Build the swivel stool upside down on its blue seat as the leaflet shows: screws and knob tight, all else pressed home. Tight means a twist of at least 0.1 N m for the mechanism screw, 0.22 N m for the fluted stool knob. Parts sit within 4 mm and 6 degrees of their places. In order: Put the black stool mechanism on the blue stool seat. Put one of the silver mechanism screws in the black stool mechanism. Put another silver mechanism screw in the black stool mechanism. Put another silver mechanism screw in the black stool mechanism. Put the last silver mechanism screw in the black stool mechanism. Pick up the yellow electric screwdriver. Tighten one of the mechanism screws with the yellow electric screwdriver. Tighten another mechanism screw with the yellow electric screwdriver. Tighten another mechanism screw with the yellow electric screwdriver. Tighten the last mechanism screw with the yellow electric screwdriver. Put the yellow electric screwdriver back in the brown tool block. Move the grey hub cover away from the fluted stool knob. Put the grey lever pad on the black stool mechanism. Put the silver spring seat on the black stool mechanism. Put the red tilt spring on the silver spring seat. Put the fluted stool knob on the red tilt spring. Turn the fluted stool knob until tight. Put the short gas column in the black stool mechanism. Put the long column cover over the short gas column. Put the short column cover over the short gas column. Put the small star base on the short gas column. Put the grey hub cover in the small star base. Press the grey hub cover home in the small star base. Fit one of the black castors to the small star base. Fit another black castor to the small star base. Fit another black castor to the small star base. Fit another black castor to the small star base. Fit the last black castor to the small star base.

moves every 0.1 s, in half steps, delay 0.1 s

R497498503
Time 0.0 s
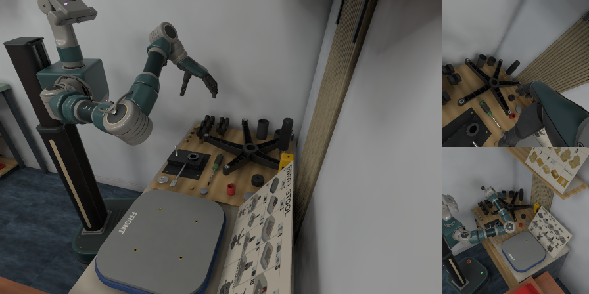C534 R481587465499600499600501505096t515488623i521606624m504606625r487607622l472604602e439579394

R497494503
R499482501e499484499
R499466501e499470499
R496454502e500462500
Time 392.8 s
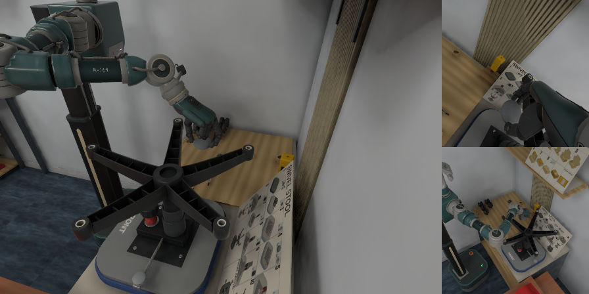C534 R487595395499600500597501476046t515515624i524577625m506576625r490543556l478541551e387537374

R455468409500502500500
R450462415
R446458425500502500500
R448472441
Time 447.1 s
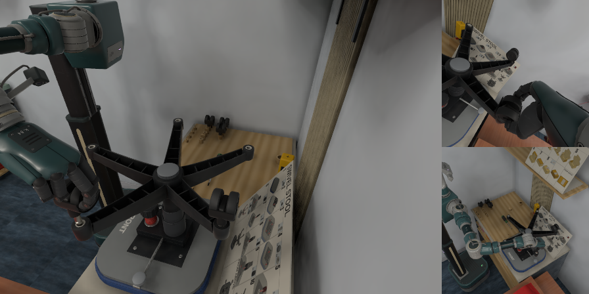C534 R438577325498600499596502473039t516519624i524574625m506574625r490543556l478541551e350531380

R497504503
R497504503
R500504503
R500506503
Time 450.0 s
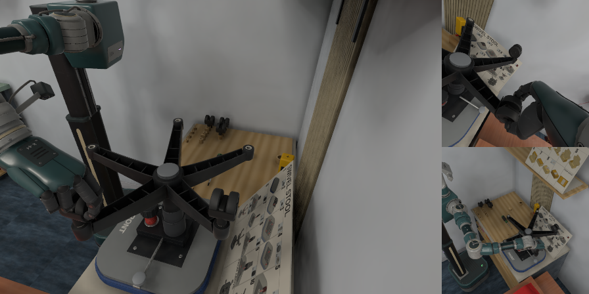C534 R438583325498600499596501473041t515518624i524574625m506574626r490543556l478541551e350531380

Rt500499500i500502500m500502500
Rt500494500i500506500m500506500r500499502l500499501
Rt500490500i500510500m500510500r500498503l500499503
Rt499493500i500507500m500507500r500499503
Rr500499506l501499506
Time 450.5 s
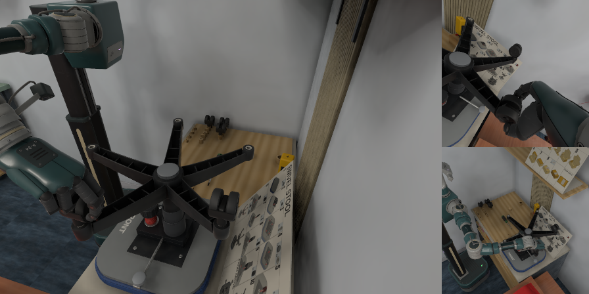C534 R438583324498600499596502473051t516513624i524580626m506580626r490542557l478541551e350531380

R499492504l501500504
R499470504t500501500r500499505
R500446506r500500502l500500502
R505424515r500500502
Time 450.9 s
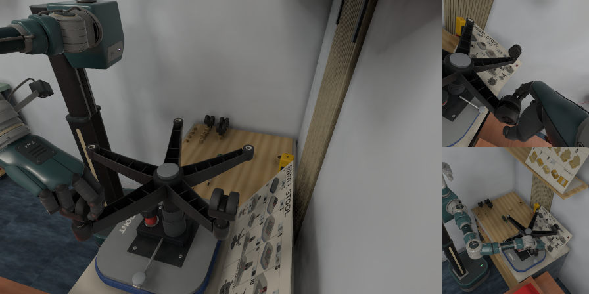C534 R438581324498600499596502473062t515508624i524585626m506585626r490541564l478540557e350531380

R512422532r500500501
R521456564
R529498590l501499501
R533520602
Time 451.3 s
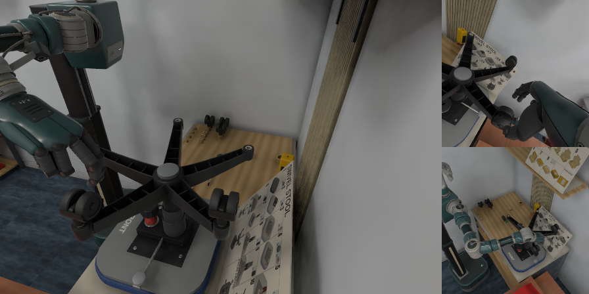C534 R440567331498600499596501473061t515509624i524585626m506585626r490540566l478540559e349529381

R533524604e490496505
R533522604e496502502
R533518604
R534516606
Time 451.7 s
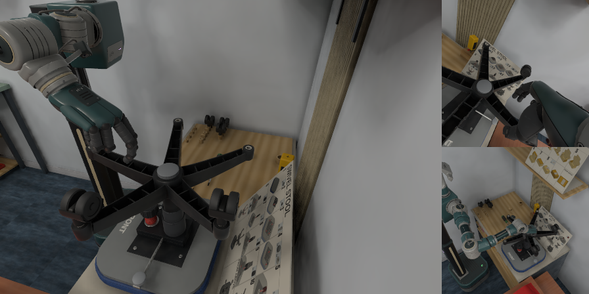C534 R447572353498600498596502473061t515509624i524585626m506585626r490540566l479539560e346528382

R533514607
R534512606
R534514606
R534514606e540514482
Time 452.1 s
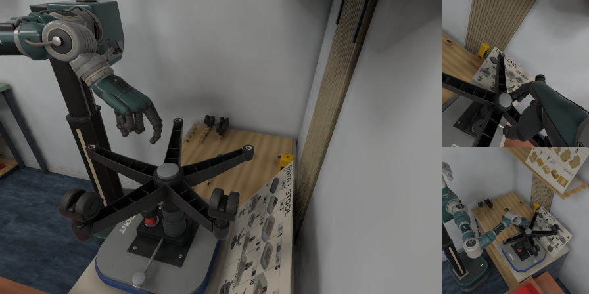C534 R455575375498600498596501473061t515509624i524585626m506585626r490540566l479539560e349527381

R534514606
R533514604
R531514606
R533514607
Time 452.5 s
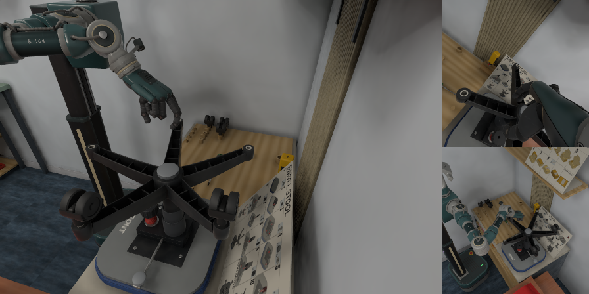C534 R462578397498600499596501473061t515509624i524585626m506585626r490540566l479539560e360530377

R534514606
R533514604
R531516606
R531518606
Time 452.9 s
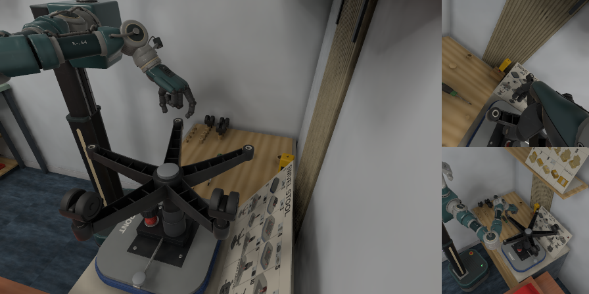C534 R469581419499600499596501473061t515509624i524585626m506585626r490540566l479539560e381535374

R533522604
R531528603501498499500e612530528
R528532600e609532541
R527534599500500500500e608536551
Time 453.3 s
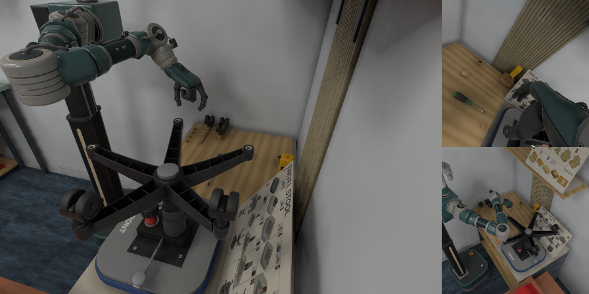C534 R476586438499600499596501473061t515509624i524585626m506585626r490540566l479539560e408543378

R527542599e603540559
R530548596
R528550595
R525554592
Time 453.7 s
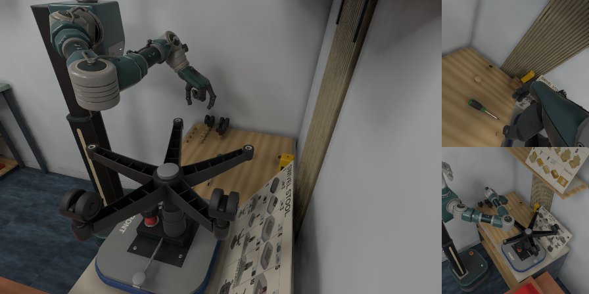C534 R483595461498600499596501473061t515509624i524585626m506585626r490540566l479539560e430551390

R525556589
R525556589e554540575
R526556591e550534577
R526558591e543534578
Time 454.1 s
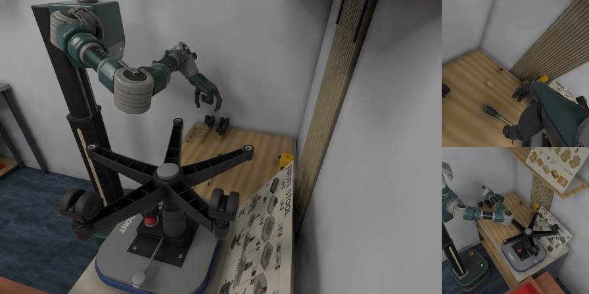C534 R489606478498600499596501473061t515509624i524585626m506585626r490540566l479539560e444561407

R526556591
R526556591
R525556589
R525556589e520528585
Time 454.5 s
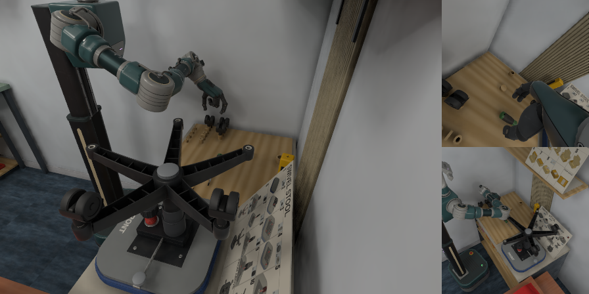C534 R495620499498600499596501474061t515509624i524585626m506585626r490540566l479539560e453569425

R525556589501498499500e516524587
R528556589e511524590
R525558584e502526588
R518564564e494526573
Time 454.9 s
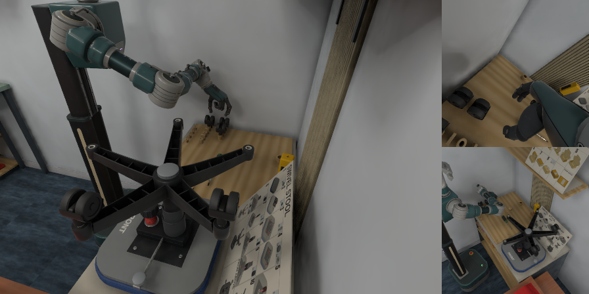C534 R501632518498600499597501474061t515509624i524585626m506585626r490540566l479539560e457574444

R511566542e490526553
R505560518e489524530
R500548503e488520513
R499526499
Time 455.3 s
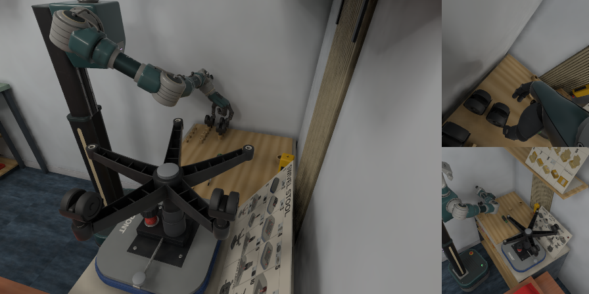C534 R504644528499600499597501474061t515509624i524585626m506585626r490540566l479539560e455580457

hold
hold
hold
hold
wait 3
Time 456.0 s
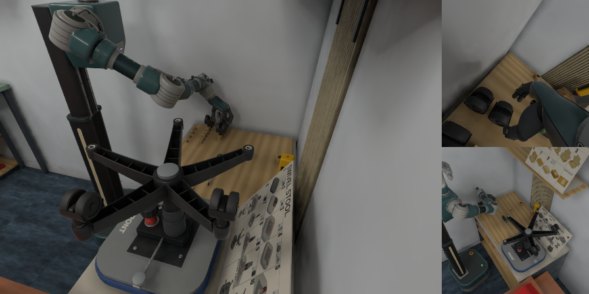C534 R504649528499600500597501474061t515509624i524585626m506585626r490540566l479539560e454581457

R497500500
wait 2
R497502500
R497514500500500497500
R496530502
R496538502
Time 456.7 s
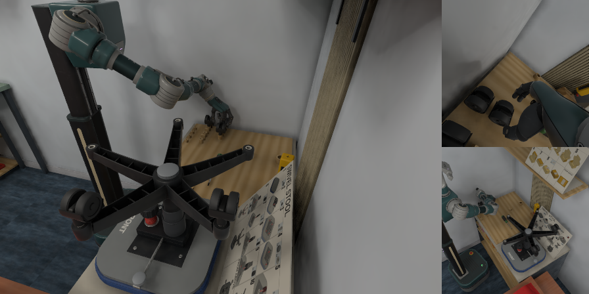C534 R504651528500600500597500474061t515509624i524585626m506585626r490540566l479539560e454582457

R497536500
R497528500
R499520501
R499512501
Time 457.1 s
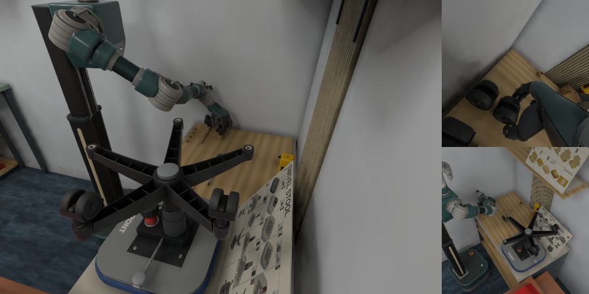C534 R504658528500600500597500475061t515509624i524585626m506585626r490540566l479539560e451585459

hold
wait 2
Rt500505500i499495500m500495500
hold
Ri500495500m500495500
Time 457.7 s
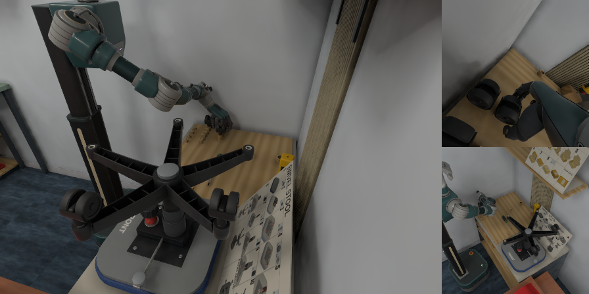C534 R504659528500600500597500475059t515510625i524584626m506584626r490540566l479539560e451586459

Rt500504500i500495500m500494500
Rt500504500i500495500m500494500
Rt500504500i500495500m500494500
Rt500504500i500495500m500494500
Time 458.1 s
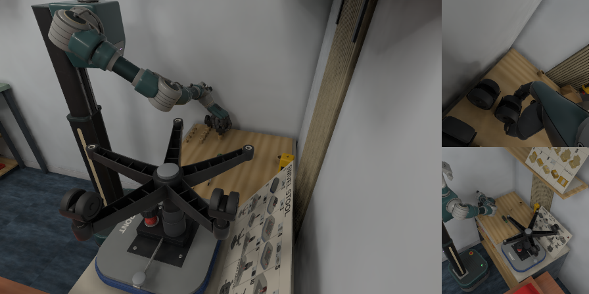C534 R504659528500600500597500475046t515515625i524577626m506576626r490540566l479539560e451586459

Rt500499500i500494500m500499499
Rt500508499i500496499m500496498
Rt502525495i499490498m500489496r500500498l500501498
Rt504539488i498484496m499482494r500500497l501500497
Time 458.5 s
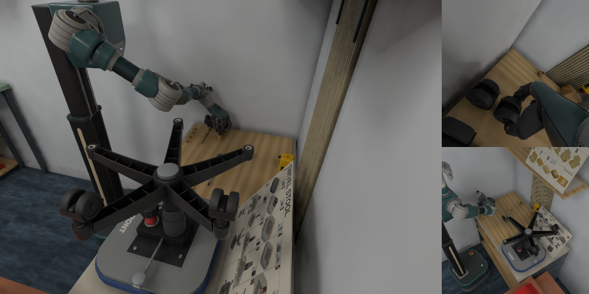C534 R504659528500600500597500474043t515515625i524573626m506574625r490540566l479539560e451586459

Rt504541486i498481495m499480493l501500497
R499486501t504541485i498479494m499478492r500500497l501500497
R499460501r500500497e514480491
R498430496l500500498e521468479
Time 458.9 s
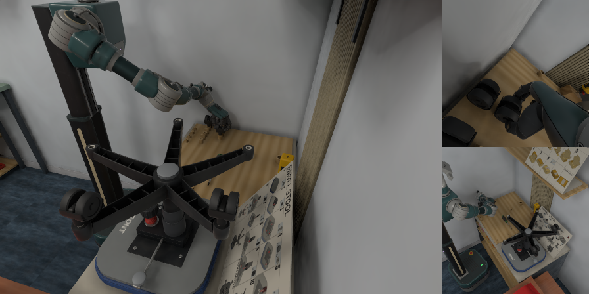C534 R504658528500600500597500475039t515519624i524573625m506573625r490540563l479539556e451586459

R499410486r500500497l500500498e524464468
R500404467e521462449
R501410445r500501497l500501498e516460431
R503418425e508462419
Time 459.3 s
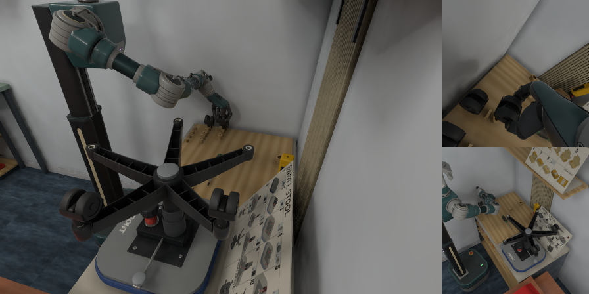C534 R504641525500600500597500475039t515519624i524573625m506573625r490540559l479539554e456578452

R502424416e501462415
R502426413i498478494r500501499l500501499e495460415
R502428413e490460416
R502428413e486458420
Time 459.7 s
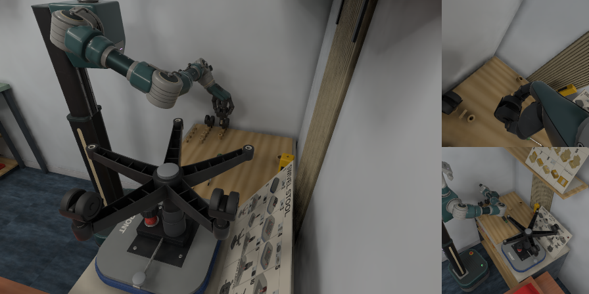C534 R505627510501600500597500474039t515519624i524573625m506573625r490541557l479540552e456570434

R502428416m500479493r499501499l500501499e480460423
R502428416e476456425
R502428416e472458429
R502428416e468456431
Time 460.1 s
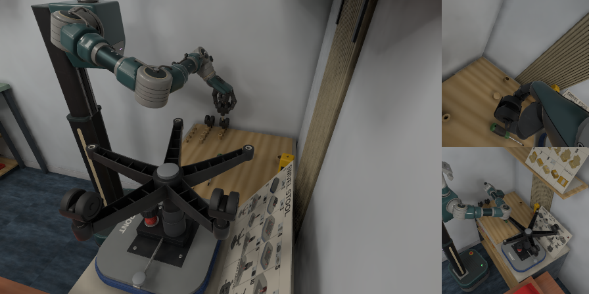C534 R506610488500600500597500474039t515519624i525573625m507573625r490542556l478542551e452561416

R501430415e464456435
R501428415500502500500e460456437
R497428414
R489432413
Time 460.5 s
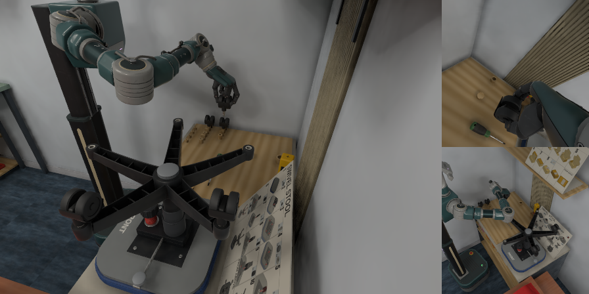C534 R506595470500600500597500474039t515519624i525573625m507573626r489542556l478542551e444552402

R479438412
R465446413
R454452413
R441462415e409470446
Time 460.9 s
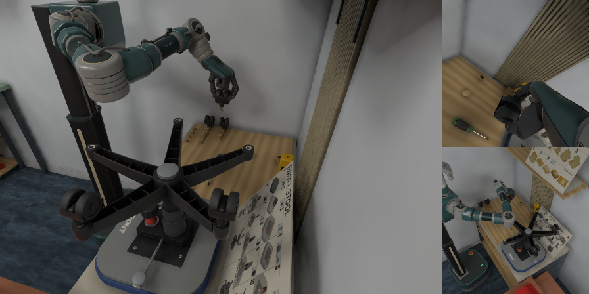C534 R502582450500600500596500473039t515519624i525573625m507573626r489542556l478542551e430545389

R430472419
R422480425
R415488430
R413490433
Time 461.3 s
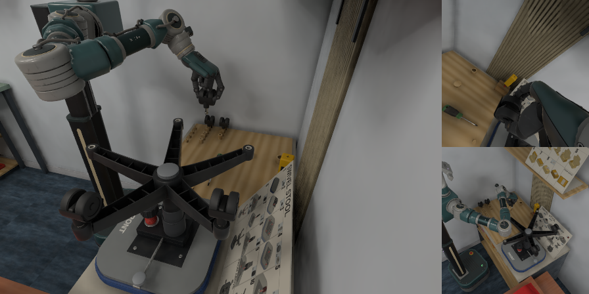C534 R488576432500600500596500473039t515519624i525573625m507573626r489542556l478542551e409540378

R411492431
R413492433
R413492433e354472507
R411492434
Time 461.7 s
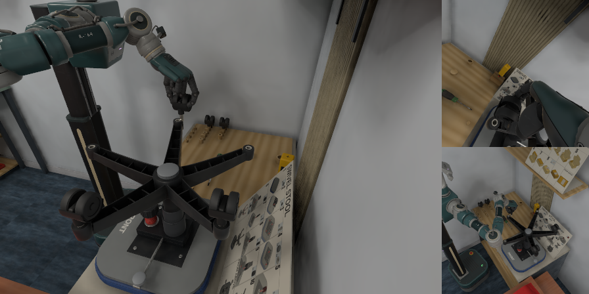C534 R470574417500600500596500473039t515519624i525573625m507573626r489542556l478542551e380534374

R411492431
R410492433
R411492434499502501500e369484557
R409488440t505541485i496478494r500501499e379492566
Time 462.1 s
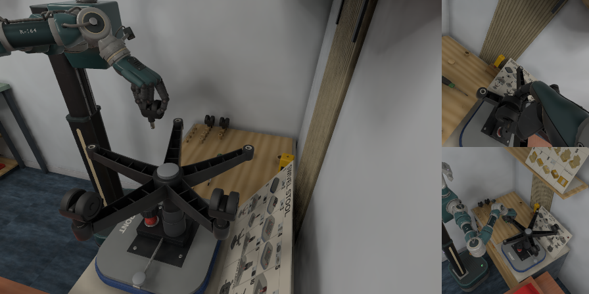C534 R451573402500600500596500473039t515519624i525573625m507573626r489542556l478542551e349528381

R405482447e388500574
R403474456
R403470464
R416482474
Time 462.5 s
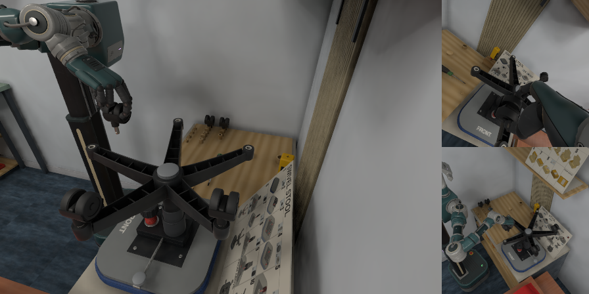C534 R431569391500600499596500473039t516519624i523573625m507573626r490543556l478542551e325527397

R437512484
R464534492
R487540496e485516516
R500530500e495514503
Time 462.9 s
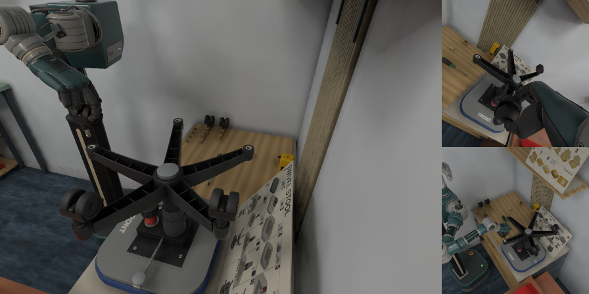C534 R416570386500600500596500473039t516519624i523573625m507573626r490543556l478542551e313530410

R503514503
hold
hold
R503498503
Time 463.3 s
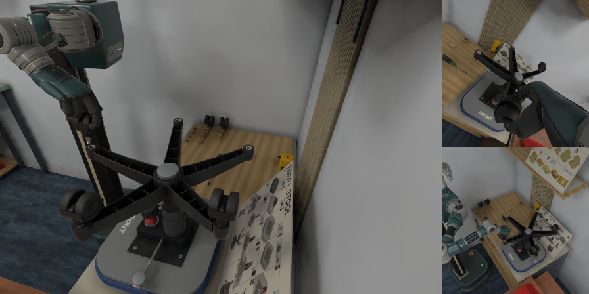C534 R416574386500600500596500473039t516519624i523573625m507573626r490543556l478542551e313532410

hold
hold
Rt503541485
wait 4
R506500503
hold
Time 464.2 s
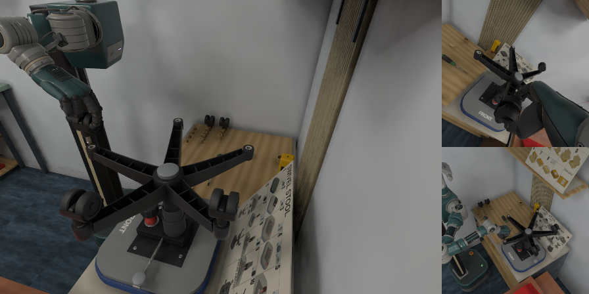C534 R416574386500600499596500473039t516519624i523573625m507573626r490543556l478542551e313532410

hold
Rt502541485i499478494
hold
hold
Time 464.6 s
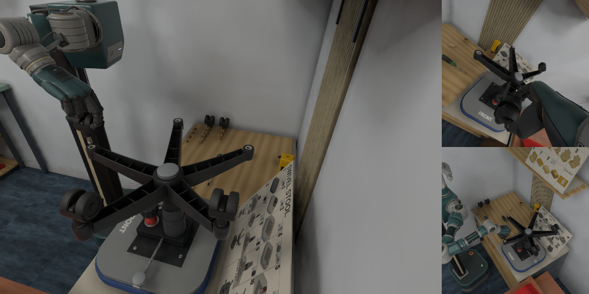C534 R417574386500600500596500473039t516519624i524573625m507573626r490543556l478542551e313531410

R503504503
R504508501501500501500
R504508501
R503508500
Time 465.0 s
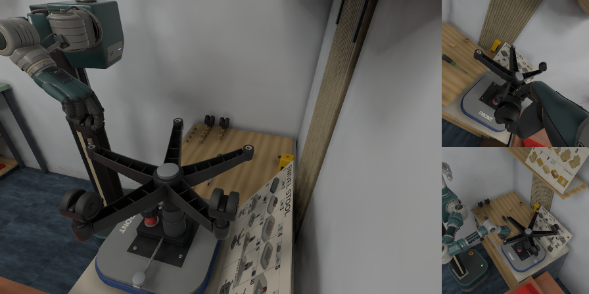C534 R417575386499600500596501473039t515519624i525573625m507573626r490543556l478542551e313531409

R501508501
hold
R503504503
R503504503
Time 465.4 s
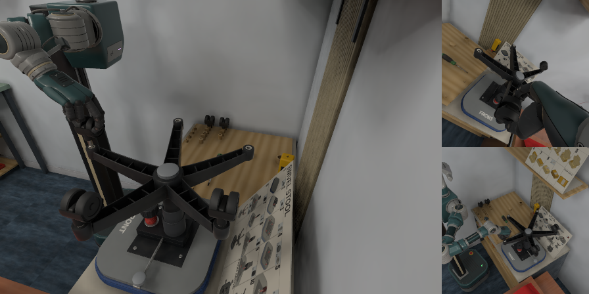C534 R417577386499600500596501473039t515519624i525573625m507573626r490543556l478542551e313531409

R503506503
R501508501
R500510503
R500510503
